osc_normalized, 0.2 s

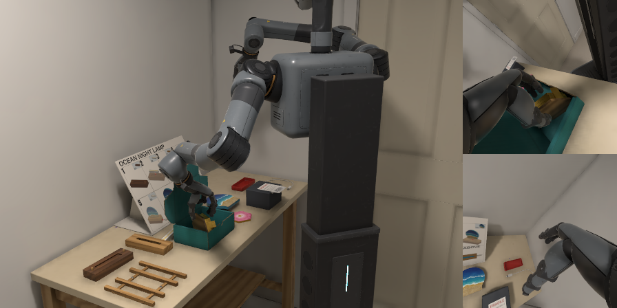R 532 101 492, 0 0 -100, 100 0 0, 96, tips 17 -13 122, 29 106 123, 6 107 125, -13 40 67. L 184 365 108, 8 3 -100, -27 96 1, 49, tips 17 -14 124, 27 -80 125, 6 -80 124, -13 -40 67. Base. Camera -1236 675 762, 92 -27 -29, -29 -96 -2

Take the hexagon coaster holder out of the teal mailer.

[0.000, 0.000, 0.000, 0.000, 0.000, 0.000, -1.00, 0.000, 0.000, 0.000, 0.000, 0.000, 0.000, 0.000, 0.000, 0.000, 0.000, 0.000, 0.000, 0.003, -0.001, -0.068, 0.000, 0.000, 0.000, 0.05, 0.000, 0.000, 0.000, 0.000, 0.000, 0.000, 0.000, 0.000, 0.000, 0.000, 0.000, 0.000, 0.000, 0.000, 0.000]
